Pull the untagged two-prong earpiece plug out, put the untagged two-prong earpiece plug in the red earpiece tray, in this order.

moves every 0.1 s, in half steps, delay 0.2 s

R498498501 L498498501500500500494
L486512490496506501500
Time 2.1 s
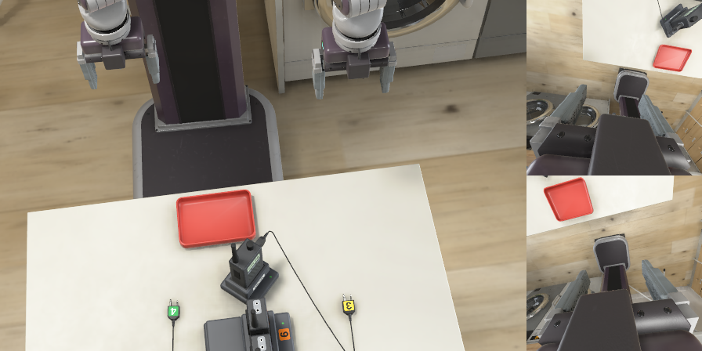C561 R421803469500600500400500490094e407683496 L516792454500600500401500490094e499684499

L470534474491516502493
L455550460489524503500
R500500502 L447558449485530502492
L443560446483532504500
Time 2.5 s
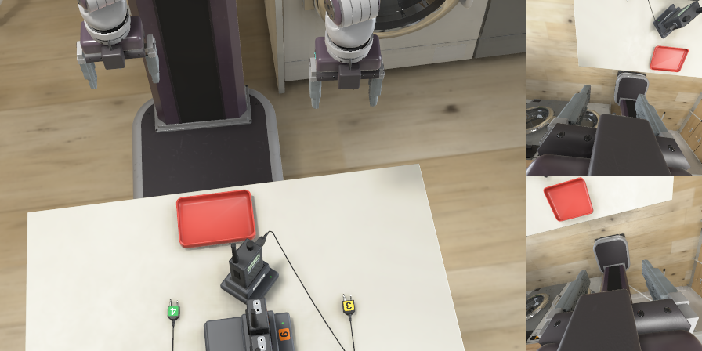C561 R421802469500600500400500490094e407683496 L510799449498600496400498501081e497688494

L442560450483532504493
L444558451483530504500
L444558451482530506492
L448556452482532506500
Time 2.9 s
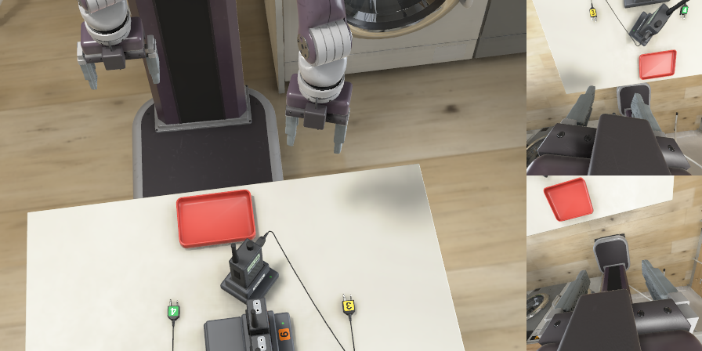C561 R421803469500600500400500490094e408683496 L498813437493599485403497525066e494698484

L453550457483532504496
L457550460484526504500
L458552461487522503496
L466550464489520503500
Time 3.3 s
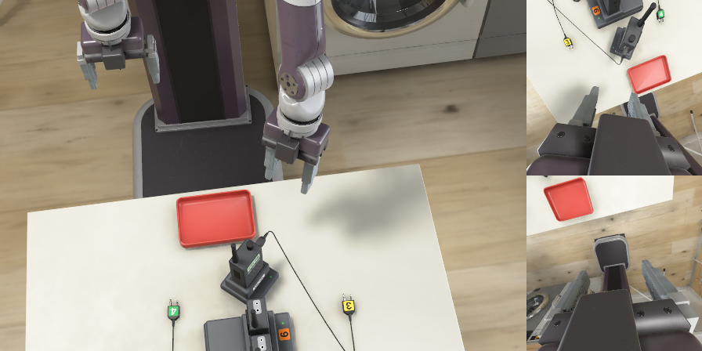C561 R421803469500600500400500490094e408683496 L487825427486596477411498546054e491711478

L472546470489518503500
L484534481491512502500
L493512494
hold
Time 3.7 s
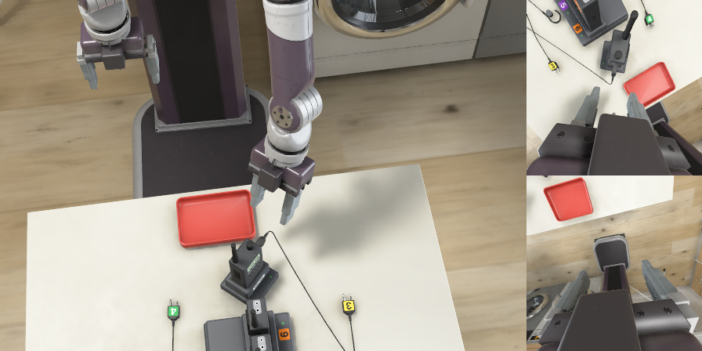C561 R421803468500600500400500490094e408683496 L482835421481594473418500557050e489722474

hold
hold
hold
hold
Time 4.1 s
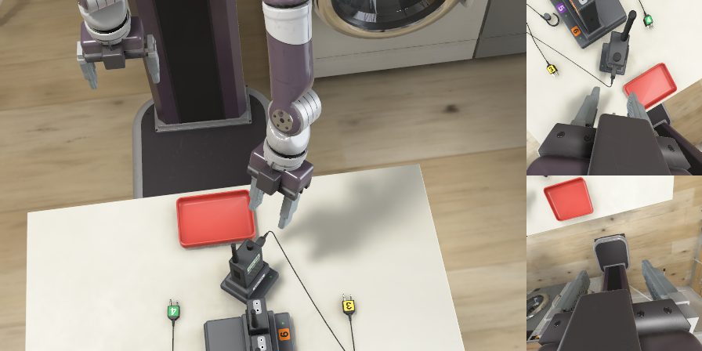C561 R421803469500600500400500490094e408683496 L481836420481594472418500557050e489723474

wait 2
L494508490498500500490
L489520479498500500482
L486524474
L486522476500500502496
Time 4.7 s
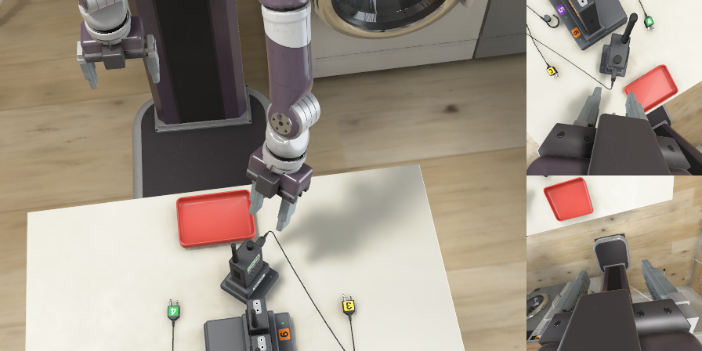C561 R421803469500600500400500490094e408683496 L480838418481594472418500557032e488726473

L490518483
L494514490
L495514495
L497512497
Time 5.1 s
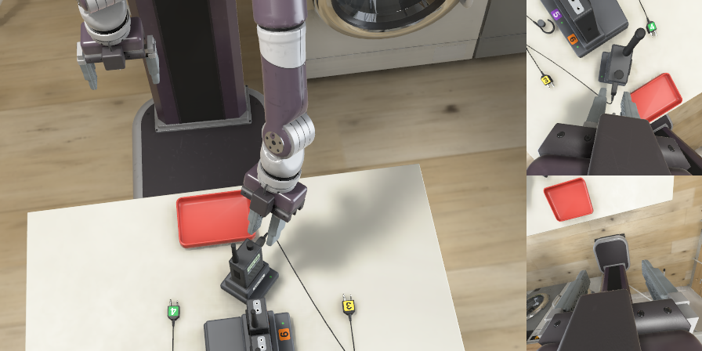C561 R421803468500600500400500490094e408683496 L478843414480594472418499557028e487732470

hold
L498500500498500500497
L498498501500500500497
L499498504500500500475
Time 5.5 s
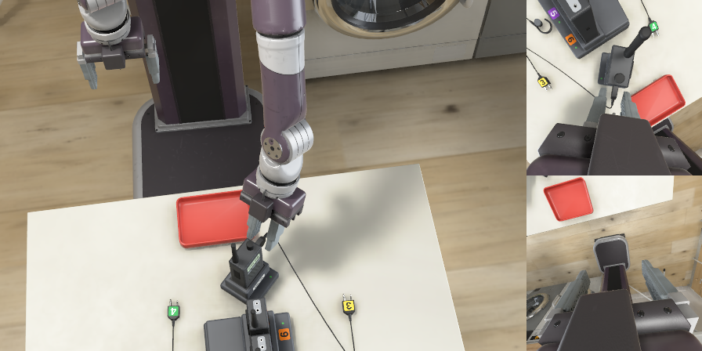C561 R421803469500600500400500490094e408683496 L478845413480594471418500557025e487734470

hold
hold
hold
hold
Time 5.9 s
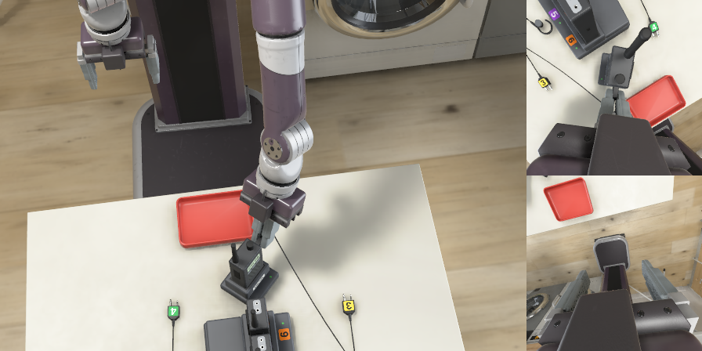C561 R421803469500600500400500490094e408683496 L478845413480594471418500557008e487734470

hold
L503498511
L510498519
L514498526
L516498533
L513494536
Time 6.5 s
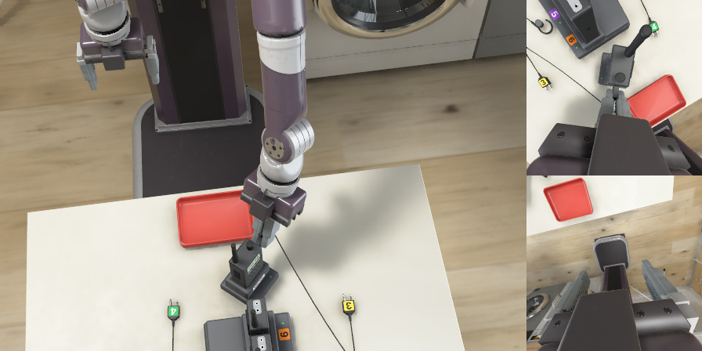C561 R421803468500600500400500490094e407683496 L479845414480594471418500557008e488733471

L511490538
L506486541
L500484541
R498498501 L497490528
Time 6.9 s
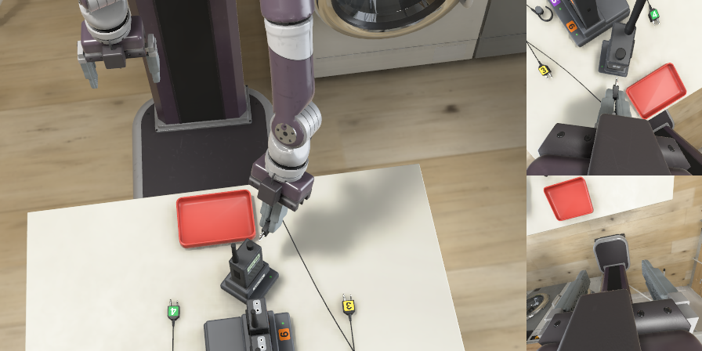C561 R421803469500600500400500490094e408683496 L482843422480594471418500557008e490729475

hold
hold
hold
hold
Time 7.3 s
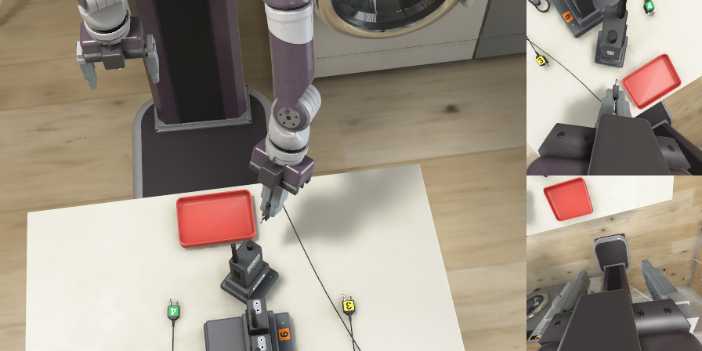C561 R421803469500600500400500490094e407683496 L482842426480594472418500557008e490727477

L500496502
L490496508500506500500
L466498520500518500500
L447500528498528500500
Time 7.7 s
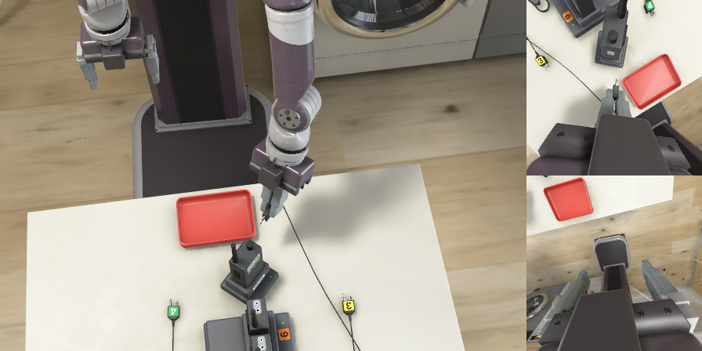C561 R421803469500600500400500490094e407683496 L482842426480594472418500557008e489727477

L443502531498532501500
L445510529500532502500
L447522522500532502500
L452532517499530504500
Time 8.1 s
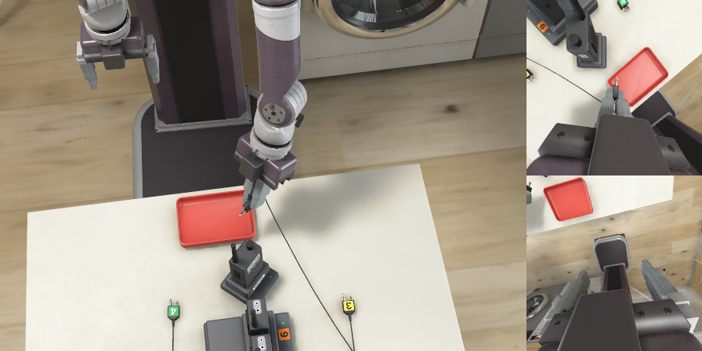C561 R421803469500600500400500490094e407683496 L471842432474593475432501573008e484728480

L460536512497526503500
L471528509498518501500
L486512505498508501500
hold
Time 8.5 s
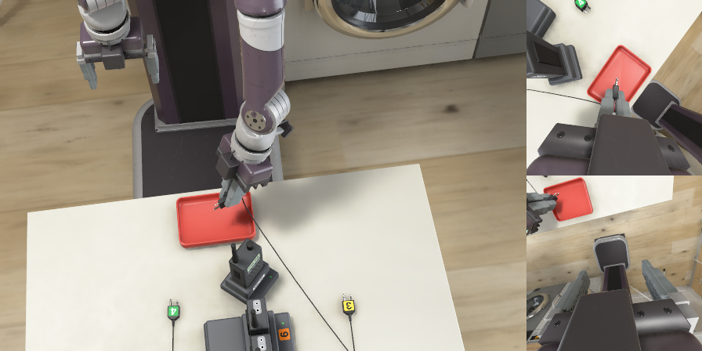C561 R421803468500600500400500490094e407683496 L461850435468593481449500586008e480735479

L500498502500500500500
hold
hold
hold
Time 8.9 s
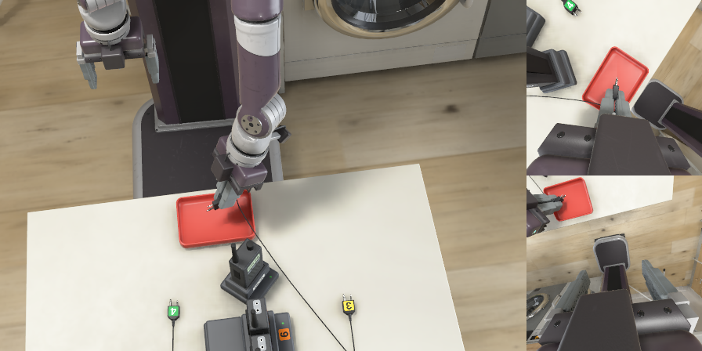C561 R421803469500600500400500490094e407683496 L460851435467593481451500587008e480736479

hold
L496522499
L493546496e494542482
Re500502498 L493546496e495544486
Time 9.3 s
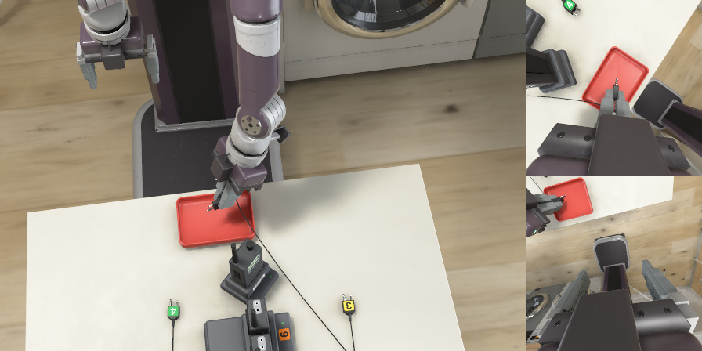C561 R421803469500600500400500490094e407683496 L460853435467593482451500587008e480738479

L496534499
L500526502
L500522502
hold
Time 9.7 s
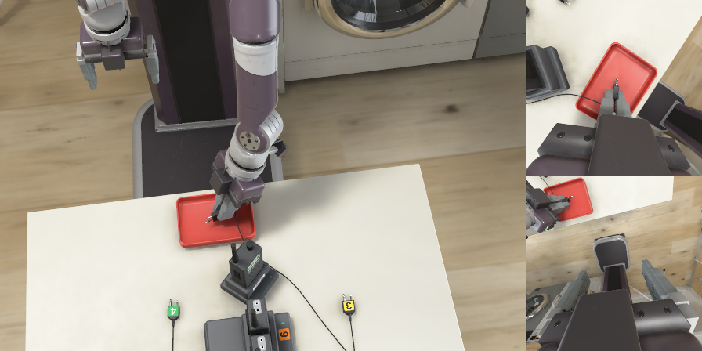C561 R421803468500600500400500490094e407683496 L459862434467593482451500587008e479746477

hold
L500498502
hold
L500500502500500500528
hold
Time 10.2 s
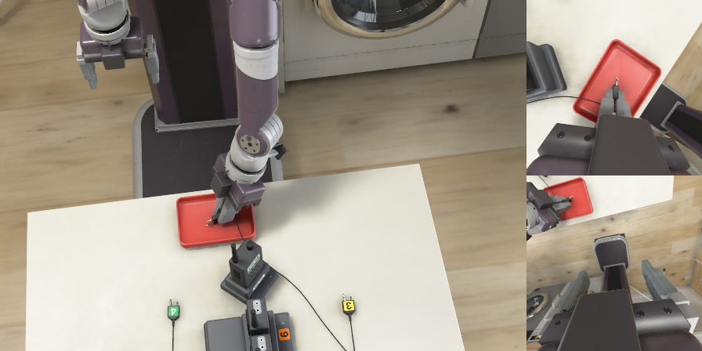C561 R421803469500600500400500490094e407683496 L459863434467593481451500587008e479748477

hold
hold
L500492502
L500470502
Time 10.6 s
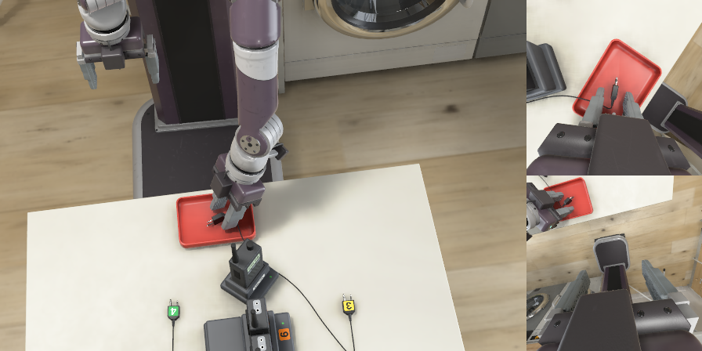C561 R421803469500600500400500490094e407683496 L459863434467593482451500587036e479748477

L501448502500500500506
L507436506
L512430511500500500513
L519426515
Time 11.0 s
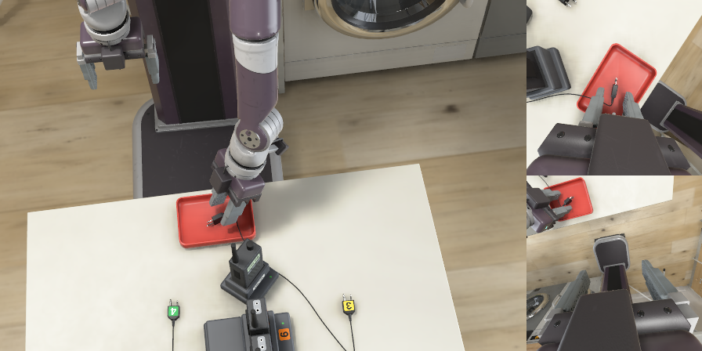C561 R421803469500600500400500490094e407683496 L459856434467593481451500587042e480739478

L525426517502500500507
L523438516
L515454512
L508476508
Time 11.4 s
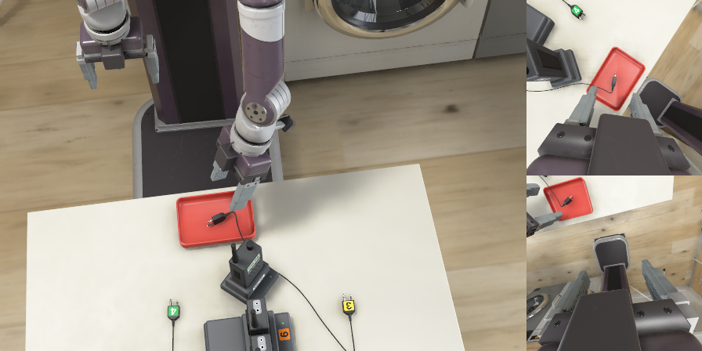C561 R421803469500600500400500490094e407683496 L464840437467593481451501587060e483724482

hold
L500498502
hold
hold
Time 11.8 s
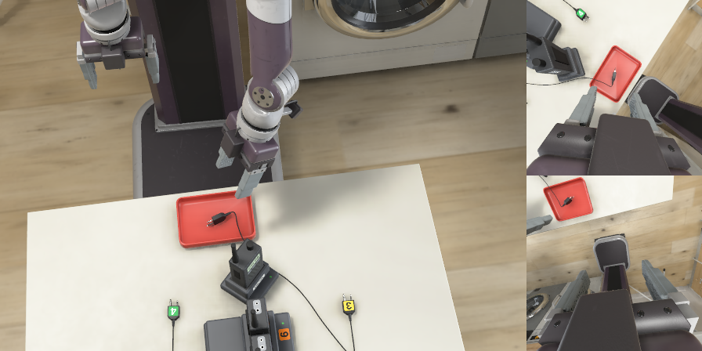C561 R421803469500600500400500490094e407683496 L465836438467593482451500587060e483722483

hold
hold
hold
hold
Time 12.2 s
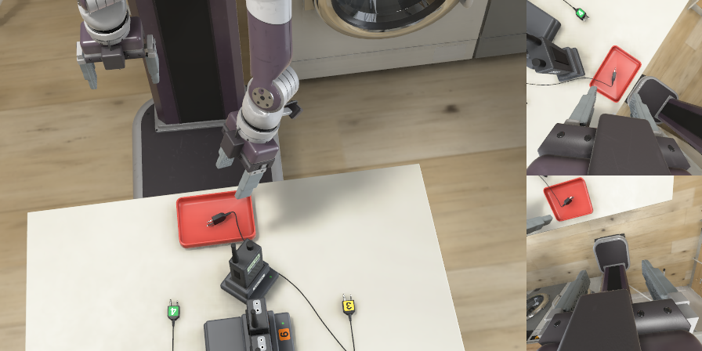C561 R421803469500600500400500490094e407683496 L465836438467593482451500587060e483722483

hold
hold
hold
hold
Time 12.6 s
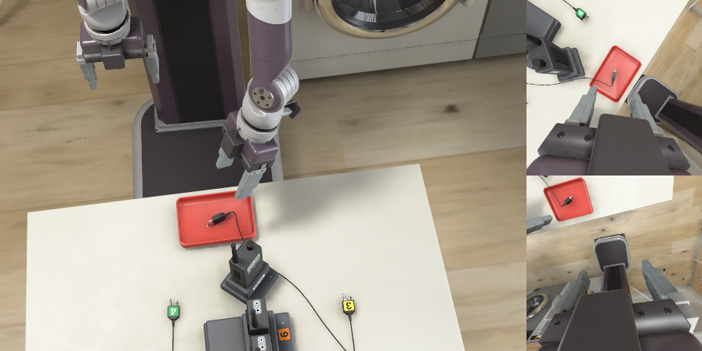C561 R421803469500600500400500490094e407683496 L465836438467593482451500587060e483722483

done
